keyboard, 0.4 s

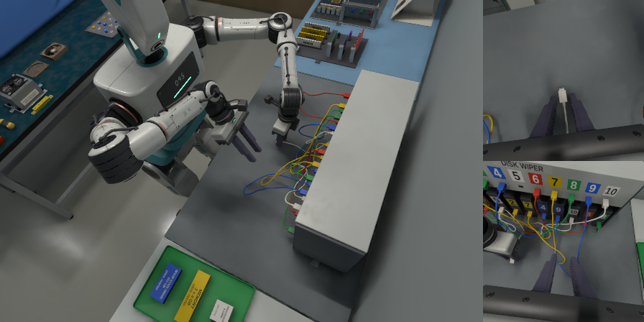R -56 772 494, 42 88 -22, -47 0 -89, 30. L 43 946 659, -12 99 7, 51 0 86, 30. Base. Camera 968, -11 85 52, 99 13 0

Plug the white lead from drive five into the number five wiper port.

L> a3 w1 x26
